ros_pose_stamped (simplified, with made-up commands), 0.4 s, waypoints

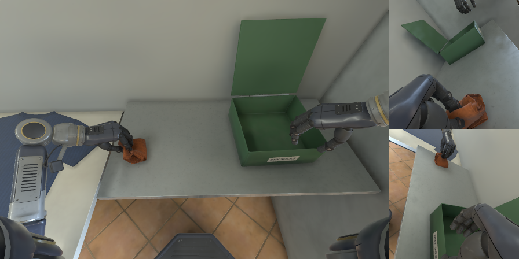R 349 -294 181, 0 0 -100, 47 88 0, 46, tips 15 17 125, 21 77 125, 4 77 125, -12 78 122, -27 80 110. L 418 227 52, 14 -34 -93, -35 86 -37, 5, tips 14 -29 124, 22 -48 125, 7 -49 127, -13 -47 122, -28 -49 110. Base. Head 0 52. Camera 108 -1 544, 62 0 -78, 0 -100 0
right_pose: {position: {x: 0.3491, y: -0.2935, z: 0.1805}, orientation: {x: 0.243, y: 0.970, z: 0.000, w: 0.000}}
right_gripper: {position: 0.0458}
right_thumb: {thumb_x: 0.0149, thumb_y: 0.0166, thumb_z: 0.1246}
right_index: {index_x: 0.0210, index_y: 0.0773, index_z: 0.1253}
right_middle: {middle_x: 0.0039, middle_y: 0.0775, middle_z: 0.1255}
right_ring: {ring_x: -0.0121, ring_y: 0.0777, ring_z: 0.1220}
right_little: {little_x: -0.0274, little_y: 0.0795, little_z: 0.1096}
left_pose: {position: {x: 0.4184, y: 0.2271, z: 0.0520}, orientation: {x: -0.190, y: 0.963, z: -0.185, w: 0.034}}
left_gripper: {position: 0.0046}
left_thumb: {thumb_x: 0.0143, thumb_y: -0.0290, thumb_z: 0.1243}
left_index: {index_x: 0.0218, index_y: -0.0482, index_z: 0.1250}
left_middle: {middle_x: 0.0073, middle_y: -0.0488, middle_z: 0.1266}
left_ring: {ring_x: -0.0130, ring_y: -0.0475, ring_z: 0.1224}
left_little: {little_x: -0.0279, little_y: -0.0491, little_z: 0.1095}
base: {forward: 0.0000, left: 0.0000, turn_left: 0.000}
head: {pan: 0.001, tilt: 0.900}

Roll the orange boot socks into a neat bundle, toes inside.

right_pose: {position: {x: 0.3735, y: -0.2136, z: 0.1711}, orientation: {x: 0.168, y: 0.986, z: 0.000, w: -0.002}}
right_gripper: {position: 0.0940}
right_thumb: {thumb_x: 0.0153, thumb_y: -0.0093, thumb_z: 0.1238}
right_index: {index_x: 0.0210, index_y: 0.1033, index_z: 0.1254}
right_middle: {middle_x: 0.0039, middle_y: 0.1038, middle_z: 0.1251}
right_ring: {ring_x: -0.0121, ring_y: 0.1028, ring_z: 0.1217}
right_little: {little_x: -0.0276, little_y: 0.1010, little_z: 0.1040}
left_pose: {position: {x: 0.4104, y: 0.2476, z: 0.0620}, orientation: {x: -0.192, y: 0.977, z: -0.090, w: 0.016}}
left_gripper: {position: 0.0401}
left_thumb: {thumb_x: 0.0150, thumb_y: -0.0153, thumb_z: 0.1247}
left_index: {index_x: 0.0222, index_y: -0.0758, index_z: 0.1262}
left_middle: {middle_x: 0.0042, middle_y: -0.0764, middle_z: 0.1268}
left_ring: {ring_x: -0.0135, ring_y: -0.0758, ring_z: 0.1229}
left_little: {little_x: -0.0288, little_y: -0.0780, little_z: 0.1103}
base: {forward: 0.0000, left: -0.0001, turn_left: 0.000}
